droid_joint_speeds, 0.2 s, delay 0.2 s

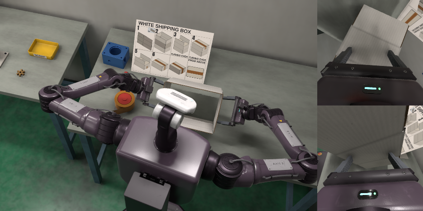R joints 80 67 -100 102 -29 32 27, 501 -134 188, 13 84 -53, 92 10 38, 110. L joints 43 79 -62 116 -30 19 30, 467 162 188, 31 -78 -54, 92 11 37, 110. Torso joints 819. Base. Camera -483 -155 1639, 52 18 -84, 36 -93 3

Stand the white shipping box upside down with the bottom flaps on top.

[0.03, -0.34, 0.03, -0.32, -0.39, 0.31, 0.42, 0.00, 0.16, -0.20, 0.03, -0.39, -0.62, 0.43, 0.32, 0.00, 0.000, 0.000, 0.000, 0.00]
